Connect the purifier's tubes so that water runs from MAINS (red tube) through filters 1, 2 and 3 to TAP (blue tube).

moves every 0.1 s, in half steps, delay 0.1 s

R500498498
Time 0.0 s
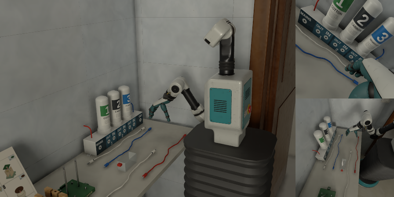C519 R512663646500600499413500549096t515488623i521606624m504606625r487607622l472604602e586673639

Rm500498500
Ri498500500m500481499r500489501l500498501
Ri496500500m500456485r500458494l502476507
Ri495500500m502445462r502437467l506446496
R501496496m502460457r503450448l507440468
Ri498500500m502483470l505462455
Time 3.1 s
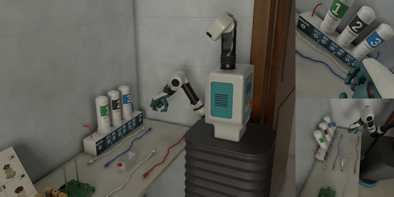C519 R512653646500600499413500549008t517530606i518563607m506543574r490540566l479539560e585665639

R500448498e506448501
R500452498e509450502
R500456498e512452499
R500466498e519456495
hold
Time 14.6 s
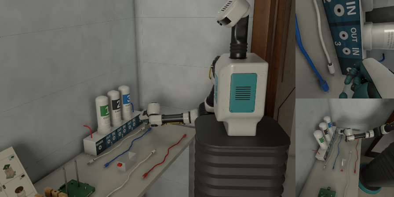C519 R496690692533572561412500547008t517530606i518563607m506543574r490540566l479539560e577648624

R504496499
hold
hold
hold
R502514500
R502532501
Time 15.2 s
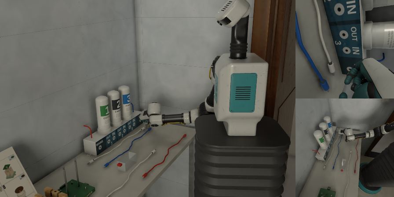C519 R497690692533572561412500547008t517530606i518563607m506543574r490540566l479539560e577648624

R502546501
R500544500
R500538500
R501532498
R501524498
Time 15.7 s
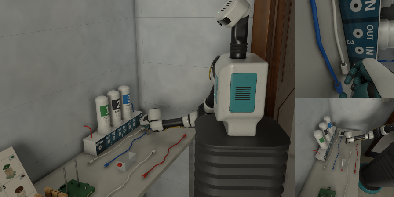C519 R497700693533572561412500547008t517530606i518563607m506543574r490540566l479539560e575649621

R501518498
hold
R500502498
hold
Rt501500500i500501501
Ri499501501
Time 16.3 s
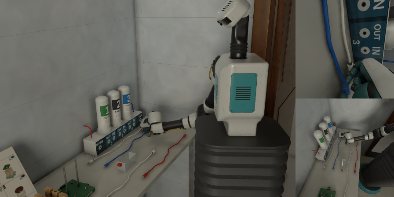C519 R497703693532572561412500547008t517530606i518563607m506543574r490540566l479539560e574650620

R500500500t501505500i500496501
R498500500500502500500
R498500500i501495500
Rt500499500i500499500
Rt501504497i501495497m501500499r500500499l500500499
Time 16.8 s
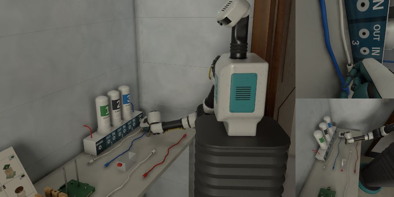C519 R496703693533572561412500547003t517533607i518560608m506543574r490540566l479539560e573650620

Rt502510494i502490494m501500497r500500497l500500497
Rt502515492i503486492
Rt502514493m500500497r500500497l501500497
Rt501515493i502485492m500500497r500500497
Ri501485492m500500497r500500497l500500498
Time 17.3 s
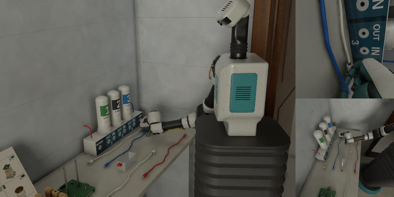C519 R496703693532572561412499547002t518534605i520560607m507543571r490540563l479540557e573649620

Rm500500497r500500497l500500498
hold
Rt502515491m500500497r500501497l500501498
hold
hold
R502484500503500497500m500501498r499501498l500501498
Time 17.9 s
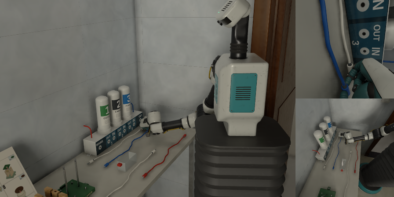C519 R496703693532572561412500547002t517534606i518560608m507543565r491541558l479540553e573650620

R502466500507500496500
R501438498513500493500t502513493i503486492
R501424496518500490500t502509496i502490495m500501499r500502499l500501499
R505420485522492489500t501506497i501493496
R510432473524482488500
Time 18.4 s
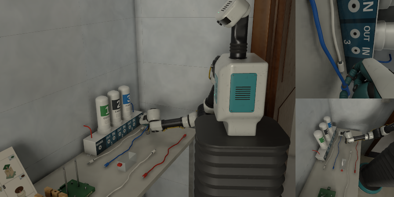C519 R497694693535567566412500547003t518534606i518559608m507544563r490542556l478542551e574650621

R516454461519470492500
R520476454511464495500t501508496i502491496
R521492450504460499500t500507496i501492496
R523498447500458500500t501509495i502491495
R521500448500458500500t500507496i501492496
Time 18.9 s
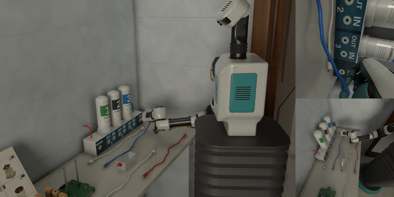C519 R499685685522556580403500526003t518534606i518559608m507545563r490543556l478542551e589650621

R521500448500458500500
R519502448500460500500t500507497i501493496
R517502451500460500500t501508496i502492495
R514502462500458498500t500507497i501493496
R505500476499458494500
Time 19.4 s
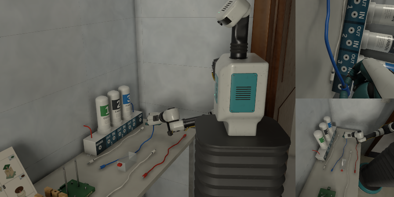C519 R503685673494556583400500493004t518534606i518559608m507545563r490543556l478542551e607645625

R491500504500460490500t501509495i502491495
R478500528503462485500t500507497i501493497
R463500554504462483500
R456498568506464480500
R456496574508466482500t501508496i502492495
